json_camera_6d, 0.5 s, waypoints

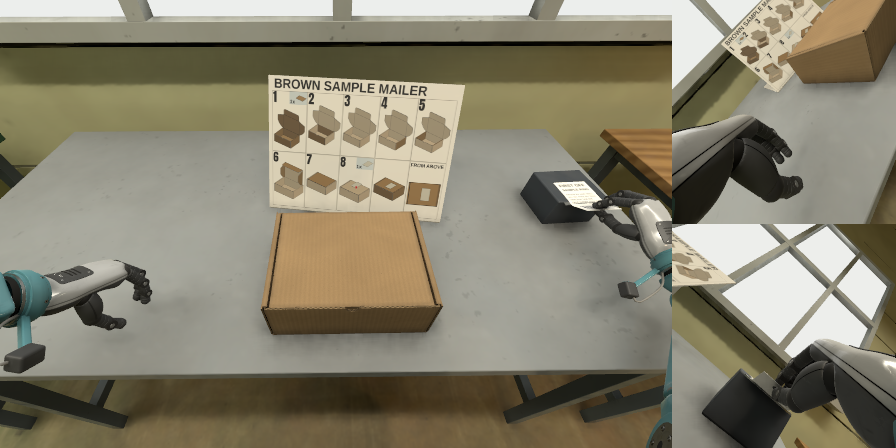R 555 -30 609, -5 -27 96, -4 -96 -27, 0, tips 15 43 123, 21 54 125, 4 54 125. L -340 140 481, 0 67 74, -34 70 -63, 31, tips 15 -24 124, 21 -69 126, 4 -70 125. Base. Head 0 48. Camera 1343, 0 -67 -74
{"right": {"position": [0.555, -0.030, 0.609], "rotation": [-0.998, 0.048, -0.041, -0.035, -0.961, -0.274], "gripper": 0.000, "thumb": [0.015, 0.043, 0.123], "index": [0.021, 0.054, 0.125], "middle": [0.004, 0.054, 0.125]}, "left": {"position": [-0.340, 0.140, 0.481], "rotation": [0.940, 0.252, -0.230, -0.341, 0.700, -0.628], "gripper": 0.031, "thumb": [0.015, -0.024, 0.124], "index": [0.021, -0.069, 0.126], "middle": [0.004, -0.070, 0.125]}, "base": [0.000, 0.000, 0.000], "head": [0.001, 0.840]}

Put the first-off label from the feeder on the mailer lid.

{"right": {"position": [0.557, -0.071, 0.529], "rotation": [-0.998, 0.048, -0.043, -0.035, -0.961, -0.274], "gripper": 0.000, "thumb": [0.016, 0.051, 0.120], "index": [0.020, 0.045, 0.122], "middle": [0.004, 0.050, 0.123]}, "left": {"position": [-0.340, 0.140, 0.481], "rotation": [0.940, 0.252, -0.229, -0.341, 0.700, -0.628], "gripper": 0.031, "thumb": [0.015, -0.024, 0.124], "index": [0.021, -0.070, 0.126], "middle": [0.004, -0.069, 0.125]}, "base": [0.000, 0.000, 0.000], "head": [0.001, 0.840]}
